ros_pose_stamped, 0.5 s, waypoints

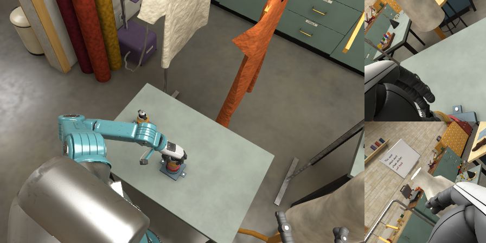R 428 -103 744, 46 89 0, 88 -46 -16, 96, tips 15 -12 123, 21 106 124, 4 106 125. L 310 283 160, 0 0 -100, -95 32 0, 23, tips 15 -29 124, 24 -66 125, 6 -67 126. Base. Camera 149 -106 1247, 20 45 -87, 96 -27 8
right_pose: {position: {x: 0.4277, y: -0.1032, z: 0.7440}, orientation: {x: -0.631, y: -0.318, z: -0.574, w: 0.413}}
right_gripper: {position: 0.0960}
right_thumb: {thumb_x: 0.0150, thumb_y: -0.0120, thumb_z: 0.1231}
right_index: {index_x: 0.0212, index_y: 0.1056, index_z: 0.1243}
right_middle: {middle_x: 0.0040, middle_y: 0.1063, middle_z: 0.1253}
left_pose: {position: {x: 0.3103, y: 0.2830, z: 0.1596}, orientation: {x: -0.584, y: 0.811, z: -0.001, w: 0.001}}
left_gripper: {position: 0.0229}
left_thumb: {thumb_x: 0.0147, thumb_y: -0.0289, thumb_z: 0.1244}
left_index: {index_x: 0.0237, index_y: -0.0661, index_z: 0.1255}
left_middle: {middle_x: 0.0062, middle_y: -0.0675, middle_z: 0.1260}
base: {forward: 0.0000, left: 0.0000, turn_left: 0.000}

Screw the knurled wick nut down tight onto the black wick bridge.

right_pose: {position: {x: 0.4264, y: -0.1030, z: 0.7443}, orientation: {x: -0.632, y: -0.317, z: -0.575, w: 0.412}}
left_pose: {position: {x: 0.3410, y: 0.3322, z: 0.1601}, orientation: {x: -0.584, y: 0.812, z: 0.002, w: 0.000}}
left_gripper: {position: 0.0209}
left_thumb: {thumb_x: 0.0148, thumb_y: -0.0284, thumb_z: 0.1241}
left_index: {index_x: 0.0237, index_y: -0.0650, index_z: 0.1251}
left_middle: {middle_x: 0.0061, middle_y: -0.0642, middle_z: 0.1249}
base: {forward: -0.0001, left: -0.0003, turn_left: 0.000}
